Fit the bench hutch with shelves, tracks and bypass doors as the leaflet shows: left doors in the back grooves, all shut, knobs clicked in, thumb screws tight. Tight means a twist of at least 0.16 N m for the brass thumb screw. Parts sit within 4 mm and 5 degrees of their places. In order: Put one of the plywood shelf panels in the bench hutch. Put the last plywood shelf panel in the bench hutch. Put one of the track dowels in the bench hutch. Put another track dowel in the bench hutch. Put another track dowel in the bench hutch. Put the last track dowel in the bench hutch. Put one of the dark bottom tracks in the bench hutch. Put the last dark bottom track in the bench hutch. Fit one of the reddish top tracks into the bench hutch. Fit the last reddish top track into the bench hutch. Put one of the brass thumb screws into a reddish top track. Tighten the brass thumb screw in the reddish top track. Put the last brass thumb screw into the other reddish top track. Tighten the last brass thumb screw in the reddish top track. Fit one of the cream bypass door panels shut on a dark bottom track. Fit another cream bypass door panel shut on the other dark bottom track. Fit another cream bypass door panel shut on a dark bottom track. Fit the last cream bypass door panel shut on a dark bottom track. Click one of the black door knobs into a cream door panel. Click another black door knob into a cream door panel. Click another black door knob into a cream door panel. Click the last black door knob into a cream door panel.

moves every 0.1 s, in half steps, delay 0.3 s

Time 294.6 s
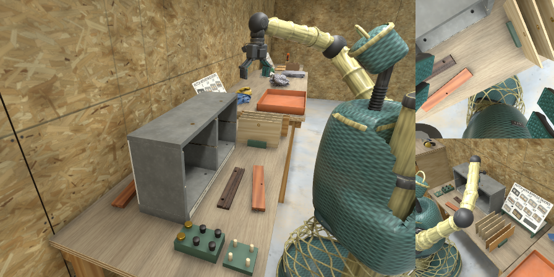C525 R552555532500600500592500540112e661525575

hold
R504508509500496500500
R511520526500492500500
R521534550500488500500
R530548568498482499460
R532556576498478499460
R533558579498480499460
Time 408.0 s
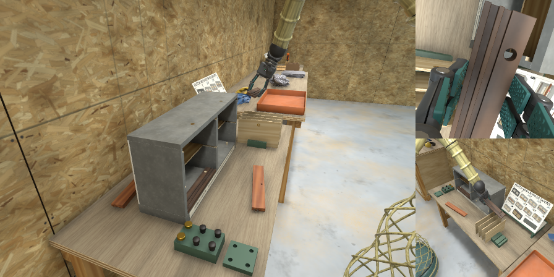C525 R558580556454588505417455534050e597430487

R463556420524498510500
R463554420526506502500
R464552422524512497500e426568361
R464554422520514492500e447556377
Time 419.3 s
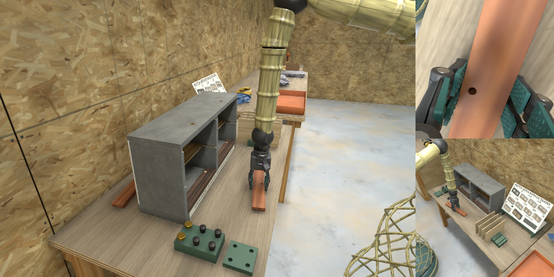C525 R550653461500600500402500518050e565474462

R505450512501538498500
R505454512502538501500
R505454512502538501500
R506452510502538501500
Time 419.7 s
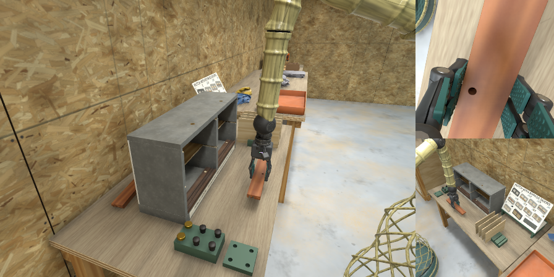C525 R551641463500600501408500539050e569463463

R506452510502538501500
R507454513502538501500
R507454513500538500500
R508454511500538500500
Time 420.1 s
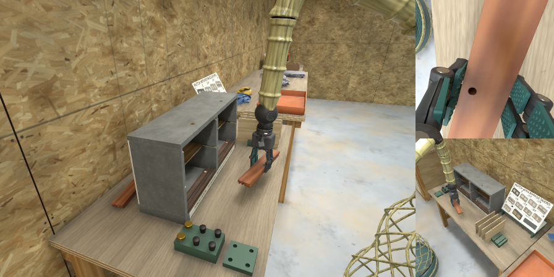C525 R552631466499600502423498564050e573453462

R507454513502538501500
R508454511502538501500
R509454509500538500500
R507454513500538500500
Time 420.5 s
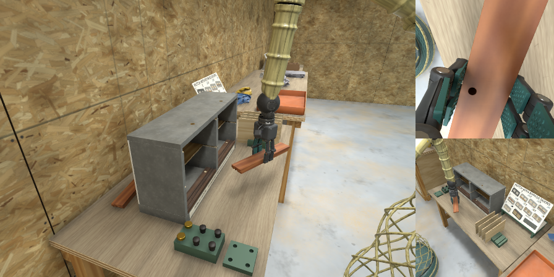C525 R554621469499600503445497584050e578444462

R509454514500538500500
R509454514500538500500
R509454514500538500500
R507454513500538500500e525466484
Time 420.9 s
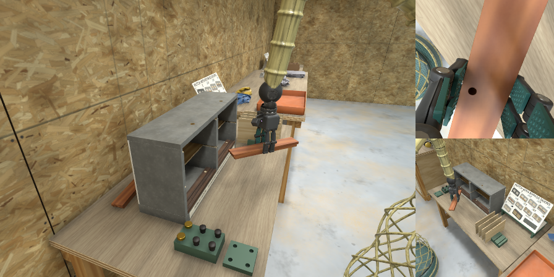C525 R556611471499600504472496596050e584436461

R506456514500538500500e524466481
R506456514500538500500e525468486
R503456515500538500500e527468487
R502456517500538500500e525470486
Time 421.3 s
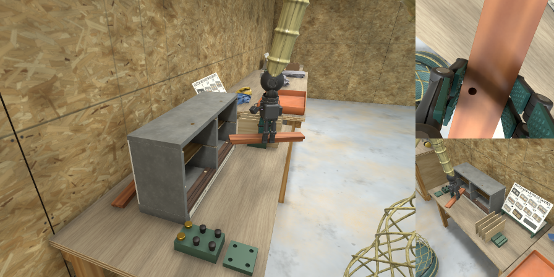C525 R557602474500600503500497600050e590428459

R501456519500538500500e524470485
R499456520500538500500e523472483
R499458520500538500500e521476482
R494458520502538501500e520478479
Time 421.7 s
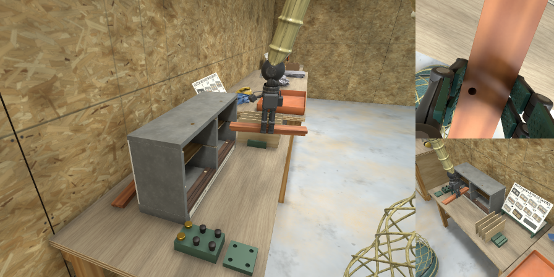C525 R558592478500600503529497596050e595421456

R493460521502538501500e517480477
R491460522500538500500e514484478
R489462526499538502500e511488479
R486464527499538502500e508492477
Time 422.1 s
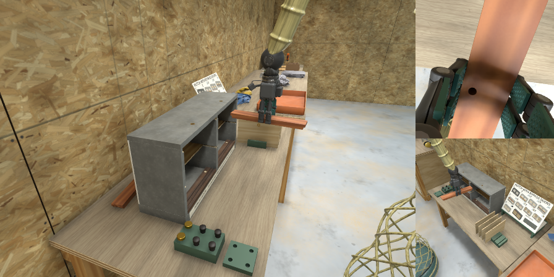C525 R557583482501600503556497583050e600416452

R483466527500538500500e503494477
R481466528500538500500e501498478
R477470531502538501500
R472474532501538503500
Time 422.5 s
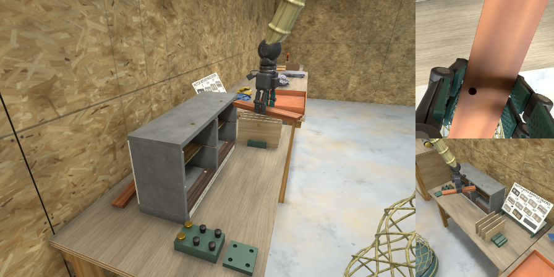C525 R555575488500600502577498564050e601414448

R471476534499538502500
R467480537499538502500
R463484539500536500500
R458490541502538501500
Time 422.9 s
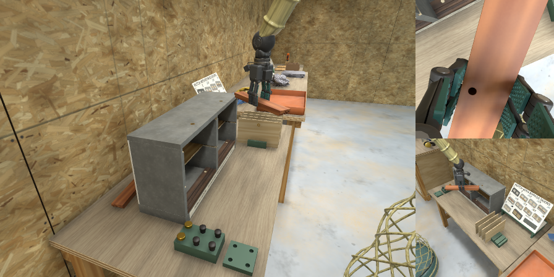C525 R549569495500600502592499539050e600415444

R453494543501538503500
R446502546499538502500
R441508552499538502500
R436516557499538502500
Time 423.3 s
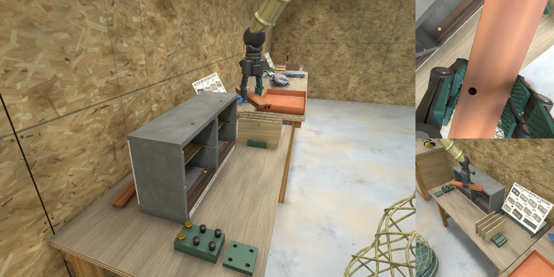C525 R541566503500600502599500511050e594421442

R432520557499538502500
R440518550500532500500
R453516538502524501500
R474508520501512503500
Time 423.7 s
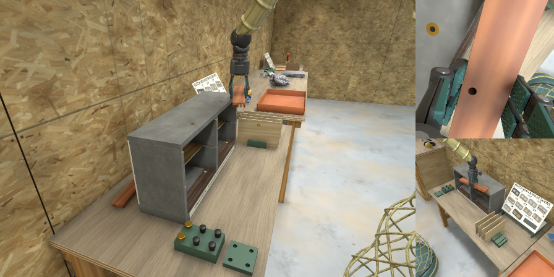C525 R527568515500600500598500482050e584433447

hold
hold
hold
hold
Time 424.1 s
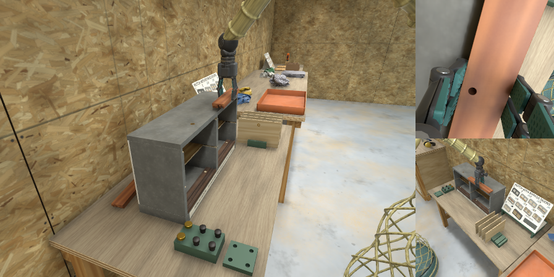C525 R519572522500600500595500468050e580439449

hold
hold
hold
hold
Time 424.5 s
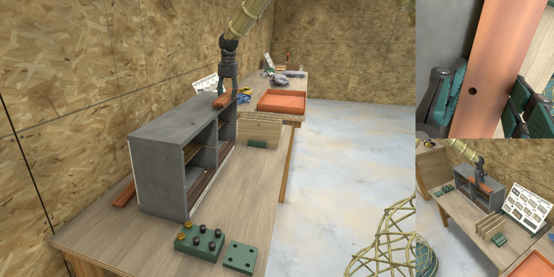C525 R519571521499600500595501468050e580439449

hold
hold
R501504498
R503510499501502498500
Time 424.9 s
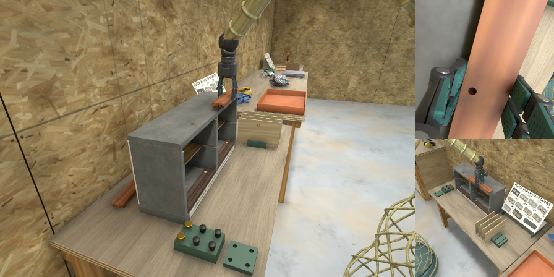C525 R519571521499600500595501468050e580439449

R503514499
R501514498503500499514
R501510498
hold
hold
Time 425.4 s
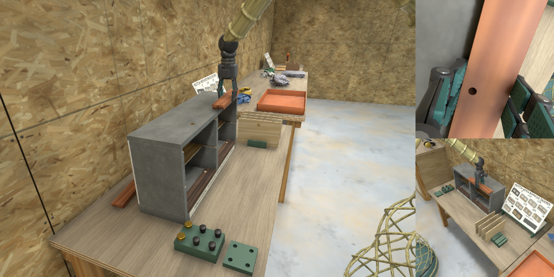C525 R519574521500600501595500467051e579441449

hold
hold
R501476498e504492488
R503454499502500501500
R513454500513496505500
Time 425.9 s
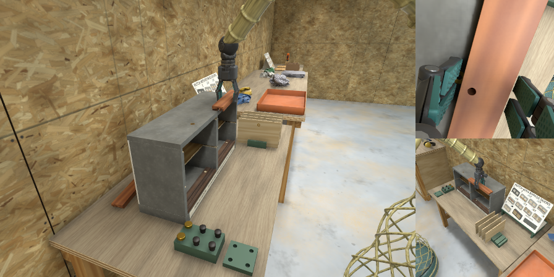C525 R519575521500600501595500468064e578441449

R527468505524492510500
R533476511528486515500
R537480520526484518482
R542482531521480520500
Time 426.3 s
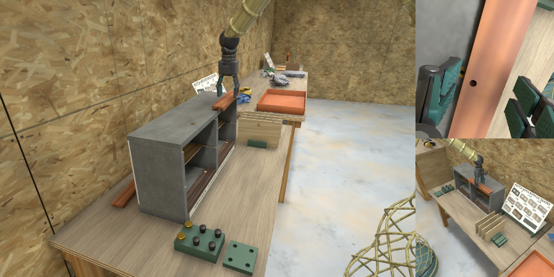C525 R521567522497600508595505470064e582435442

R544482541516478522500
R542486540509480521500e579432612
R537492533504482518500e583444625
R532494526500484518500e593456642
